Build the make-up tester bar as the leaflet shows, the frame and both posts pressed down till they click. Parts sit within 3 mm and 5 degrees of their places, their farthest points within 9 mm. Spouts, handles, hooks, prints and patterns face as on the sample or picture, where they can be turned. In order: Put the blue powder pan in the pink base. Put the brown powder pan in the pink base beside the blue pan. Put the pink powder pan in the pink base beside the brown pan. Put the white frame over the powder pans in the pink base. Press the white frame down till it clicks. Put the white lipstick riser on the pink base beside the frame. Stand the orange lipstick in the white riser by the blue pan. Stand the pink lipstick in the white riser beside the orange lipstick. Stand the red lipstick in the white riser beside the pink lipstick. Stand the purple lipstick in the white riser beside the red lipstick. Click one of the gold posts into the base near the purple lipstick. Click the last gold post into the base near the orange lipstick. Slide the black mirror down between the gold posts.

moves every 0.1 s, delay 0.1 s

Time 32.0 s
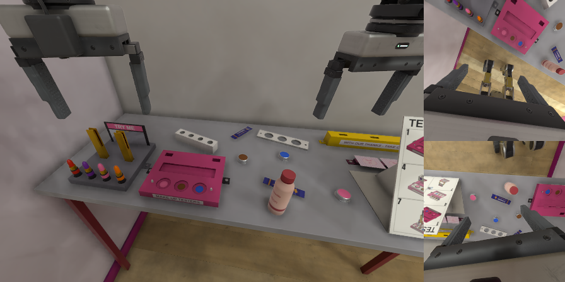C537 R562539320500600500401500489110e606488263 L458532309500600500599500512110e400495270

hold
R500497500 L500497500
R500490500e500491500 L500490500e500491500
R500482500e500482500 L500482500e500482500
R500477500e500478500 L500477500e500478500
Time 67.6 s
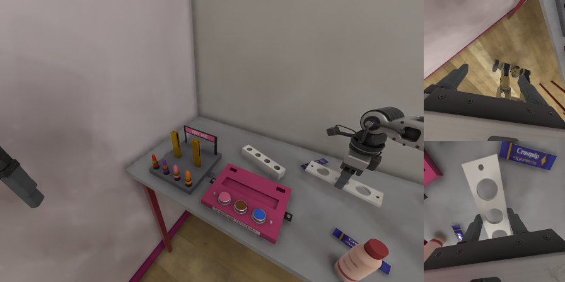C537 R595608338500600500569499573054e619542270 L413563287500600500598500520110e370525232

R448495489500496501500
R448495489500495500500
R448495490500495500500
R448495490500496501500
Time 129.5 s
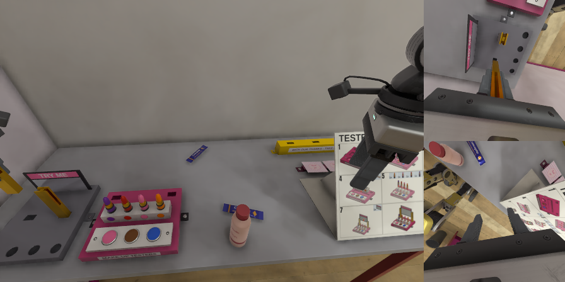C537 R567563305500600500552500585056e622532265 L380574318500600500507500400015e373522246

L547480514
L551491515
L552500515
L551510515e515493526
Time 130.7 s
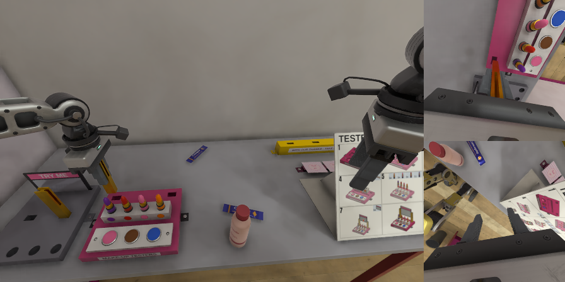C537 R567564305500600500552500585056e622532264 L424600331500600500507500400015e387527271

L500507500
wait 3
L500499500
hold
hold
L500504500
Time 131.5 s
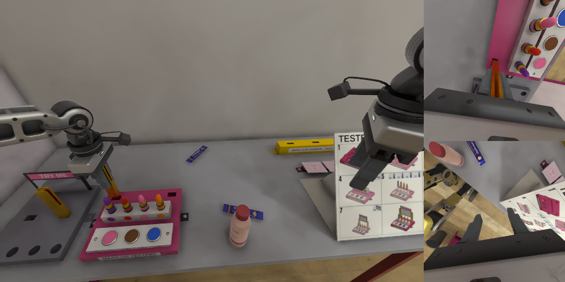C537 R567564305500600500552500585056e622532264 L424601331500600500507500400015e387528272

L500508500
L500510500
L500508500
L500508500
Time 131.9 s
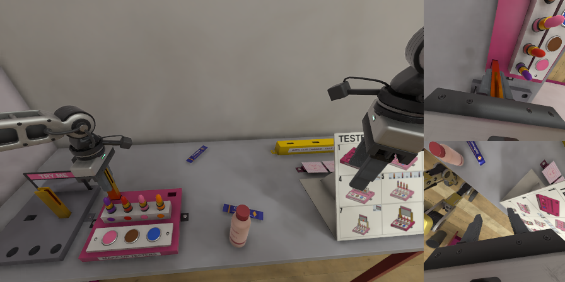C537 R567564305500600500552500585056e622532264 L424605331500600500507500400015e387530272

L500509500
L500510500
L500508500e502499502
L500504500e501499501
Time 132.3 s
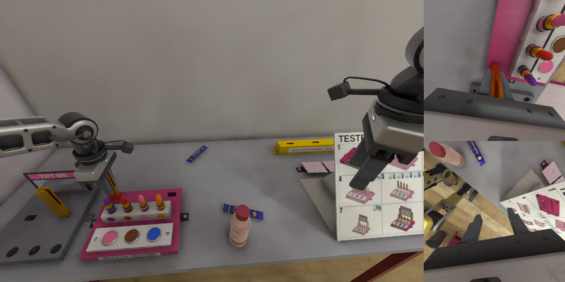C537 R567564305500600500552500585056e622532264 L424609331500600500507500400015e388531273

hold
hold
L500506499
L500512499
L500516499
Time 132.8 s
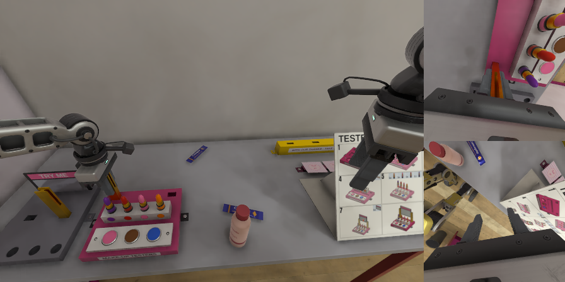C537 R567564305500600500552500585056e622533265 L424609331500600500507500400015e388531273

L500519499
L500521499
L499520499
L499521499
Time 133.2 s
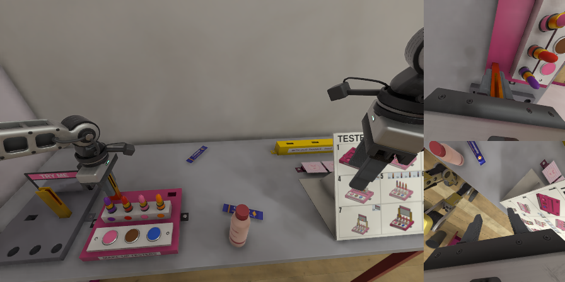C537 R567564305500600500552500585056e622533265 L424610332500600500507500400015e388532274

L499520499
L499514499
L499507499
L500502499
L500497499
